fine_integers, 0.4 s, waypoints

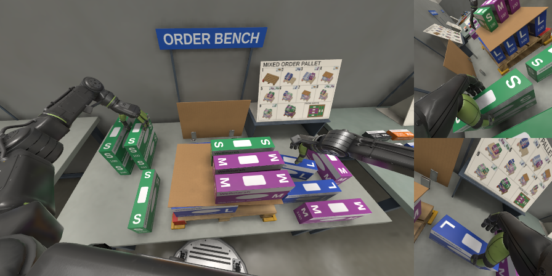R 525 -332 151, 0 -2 -100, 100 -8 0, 68, tips 15 5 124, 21 89 125, 4 88 125, -12 89 122, -28 91 109. L 540 412 203, -1 0 -100, -21 98 1, 59, tips 15 -10 124, 21 -84 125, 4 -84 126, -12 -85 122, -27 -83 111. Base. Camera 103 11 655, 67 9 -73, 14 -99 0
52513,-33161,15094,23048,21195,-176,6826,1503,491,12427,2142,8853,12486,404,8783,12487,-1248,8894,12176,-2750,9066,10865,53960,41176,20325,3342,-31178,-82,5892,1520,-969,12431,2130,-8359,12550,385,-8363,12561,-1240,-8465,12156,-2674,-8278,11089,0,0,0

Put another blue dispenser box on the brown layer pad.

52517,-33163,15109,23050,21194,-176,6832,1509,445,12426,2139,8870,12486,407,8799,12489,-1245,8911,12176,-2746,9079,10914,53984,41204,19815,3335,-31191,-94,4762,1524,-1585,12430,2079,-7898,12552,386,-7761,12563,-1238,-7706,12158,-2750,-8330,10875,-1,-4,0
